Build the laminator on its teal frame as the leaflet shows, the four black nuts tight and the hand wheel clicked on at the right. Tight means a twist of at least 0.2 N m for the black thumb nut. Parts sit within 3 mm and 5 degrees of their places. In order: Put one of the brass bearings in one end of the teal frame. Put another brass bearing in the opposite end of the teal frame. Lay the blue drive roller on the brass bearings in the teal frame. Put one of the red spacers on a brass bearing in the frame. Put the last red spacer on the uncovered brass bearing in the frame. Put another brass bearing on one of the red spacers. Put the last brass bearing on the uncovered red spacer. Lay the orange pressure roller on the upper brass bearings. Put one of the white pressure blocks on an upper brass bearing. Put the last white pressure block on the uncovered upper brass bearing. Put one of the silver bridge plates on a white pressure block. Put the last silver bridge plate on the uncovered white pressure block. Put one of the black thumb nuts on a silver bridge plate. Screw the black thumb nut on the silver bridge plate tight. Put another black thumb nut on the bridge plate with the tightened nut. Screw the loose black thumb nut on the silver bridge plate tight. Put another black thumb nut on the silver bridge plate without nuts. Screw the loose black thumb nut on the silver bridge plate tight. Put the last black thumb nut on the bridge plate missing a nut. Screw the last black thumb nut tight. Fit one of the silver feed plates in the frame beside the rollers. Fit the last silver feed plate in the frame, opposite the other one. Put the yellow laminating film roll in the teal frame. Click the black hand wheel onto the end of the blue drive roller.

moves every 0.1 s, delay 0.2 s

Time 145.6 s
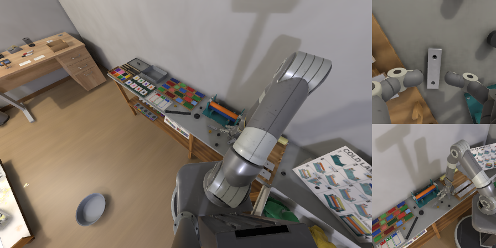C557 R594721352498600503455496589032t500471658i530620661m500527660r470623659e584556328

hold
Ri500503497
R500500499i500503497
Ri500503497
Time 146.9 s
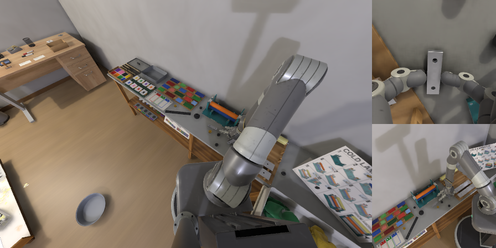C557 R594723353498600504455496589019t500477658i530620661m500519660r470622659e585558329

Rt500504500m500495500
Rt500500499m500498499
Rt500502498i500503498m500495497r500500499
R500499500i500500499r500498502
R500495500t500503499i500498501m500495498r500497502
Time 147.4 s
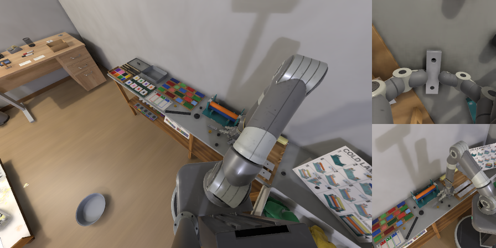C557 R594723353498600504455496589015t500478658i530620661m500516660r470621660e585558328

R500490500t500504499i500495504m500494498r500498501
R500486500t500504498i500493505m500494497r500498501
R501482502t500505498i500492506m500492497r500499500
R503478506500498500500t500506497i500492505m500491496r500501499
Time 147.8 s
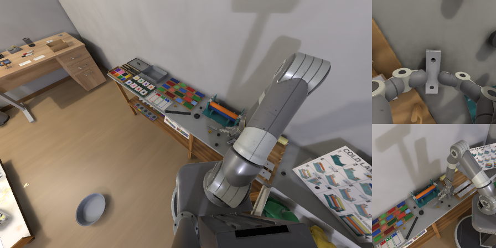C557 R594719353498600504455496589014t500478658i530616664m500516660r470612667e583554326

R505476512499496500500i500492505r500501499
R507476518499495500500t500507497i500492505m500490495r500502499e488488494
R510475525500494500500i500492505m500489494r500501499
R512473530500492500500i500492505r500501499
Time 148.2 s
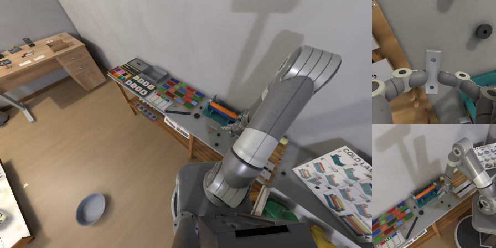C557 R596708358498600503451497587014t500478658i530606670m500516661r470608671e579548322

R514472532500491500500
R514471535500490500500
R514471536500490500500
R515471536500490500500
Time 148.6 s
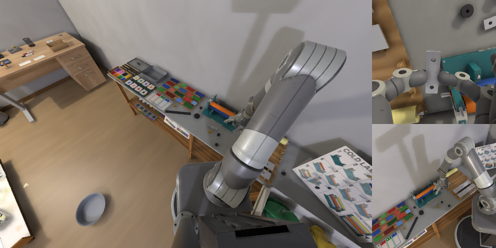C557 R602696372498600503439496579014t500478659i530598675m500515661r470604673e577545320

R515473534500490500500
R514476532500491500500
R512483529500492500500
R511493527500493500500
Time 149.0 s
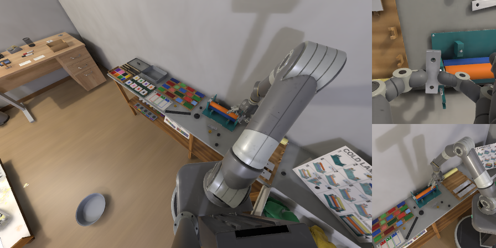C557 R609684387498600502428497569014t500478659i530598675m500515661r470603673e578547321

R508505519500495500500
R504514509
R501517502
R500515500
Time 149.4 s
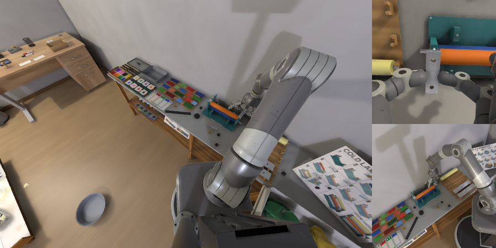C557 R612685395497600502423497564014t500478659i530598675m500515661r470603673e581552325

R500510500
hold
hold
hold
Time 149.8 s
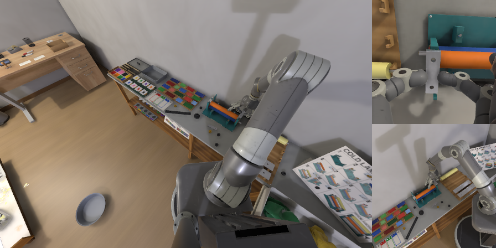C557 R612690395497600502423497564014t500478659i530598675m500515661r470603673e582555327

R499500501
R498502501500499498500
R497503501
R498503501
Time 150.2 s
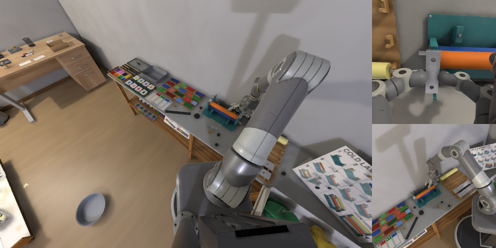C557 R612690395499600502423498563014t500478659i530598675m500515661r470603673e582555328

R500504500
R501504499
R500504499
R499505500
